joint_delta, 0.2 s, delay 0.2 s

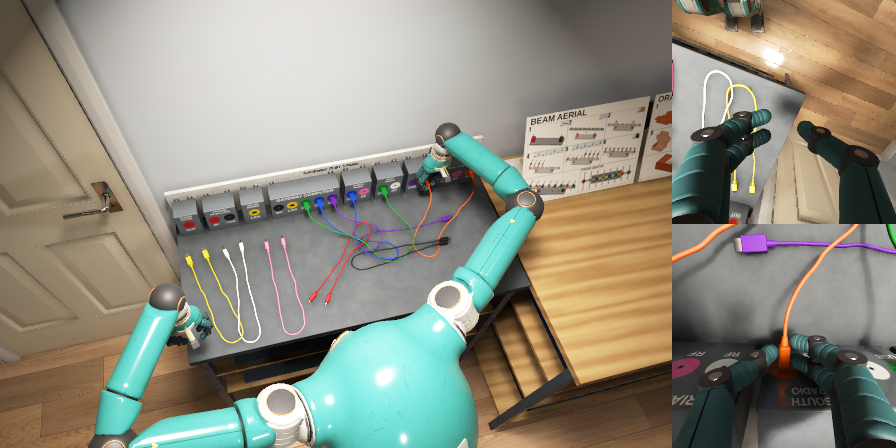R joints 91 99 -71 84 105 -84 -71, 491 -518 70, 4 4 -100, 21 98 5, 10, tips 0 -15 145, 12 13 146, -12 13 147. L joints 98 103 -55 124 112 -95 -41, 382 328 147, 1 -1 -100, 0 100 -1, 27, tips 0 23 146, 12 -21 147, -12 -21 147. Torso joints 410. Base. Camera -161 270 1384, 44 -29 -85, -53 -85 2

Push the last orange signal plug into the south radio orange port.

R500500500500499500501490t500520490i500485494m500484493 L500500500500500500500501t500501500i500500500m500500500 B500500500
